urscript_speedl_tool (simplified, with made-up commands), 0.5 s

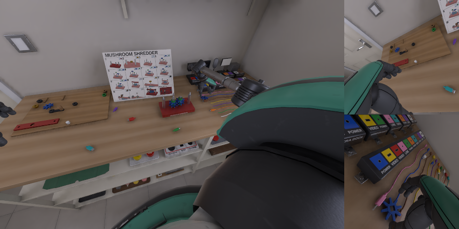R 241 483 648, 3 99 -14, 89 4 46, 61, tips 15 8 124, 24 84 125, 6 85 125, -10 40 66, -21 39 59. L -435 250 182, 0 100 0, 60 0 -80, 96, tips 15 12 123, 21 -106 124, 4 -106 125, -13 -107 122, -28 -104 102. Base. Head -37 46. Camera 529, 1 74 68, 100 -2 0

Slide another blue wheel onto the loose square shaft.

right: speedl(in_tool([0.000, 0.004, 0.009, 0.02, -0.18, -0.09]), a=5)
right: rq_move(94)
right: set_thumb([0.000, 0.000, 0.000])
right: set_index([0.000, 0.000, 0.000])
right: set_middle([0.000, 0.000, 0.000])
right: set_ring([0.000, 0.000, 0.000])
right: set_little([0.000, 0.000, 0.000])
left: speedl(in_tool([0.000, 0.000, 0.000, 0.00, 0.00, 0.00]), a=5)
left: rq_move(0)
left: set_thumb([0.000, 0.000, 0.000])
left: set_index([0.000, 0.000, 0.000])
left: set_middle([0.000, 0.000, 0.000])
left: set_ring([0.000, 0.000, 0.000])
left: set_little([0.000, 0.000, 0.000])
set_base([0.000, 0.000, 0.000])
set_head([0.00, 0.00])
